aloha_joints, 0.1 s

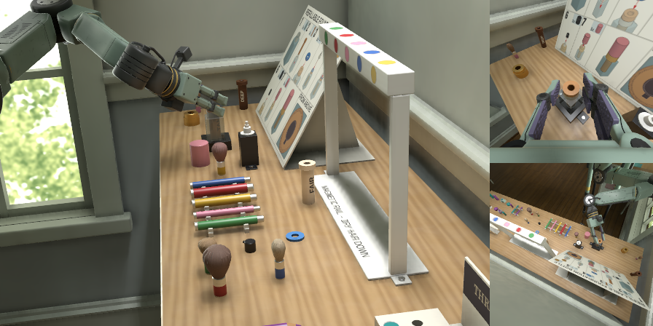R joints -76 104 91 138 135 101 -111, 683 196 105, 54 65 -53, 77 -64 0, 40. Torso joints 553. Camera 705 -1260 517, 3 93 -36, 100 -6 -7
[-1.320, 1.820, 1.586, 2.401, 2.348, 1.767, -1.937, 0.33, 0.553]

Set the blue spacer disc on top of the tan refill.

[-1.321, 1.826, 1.567, 2.400, 2.332, 1.772, -1.930, 0.33, 0.553]
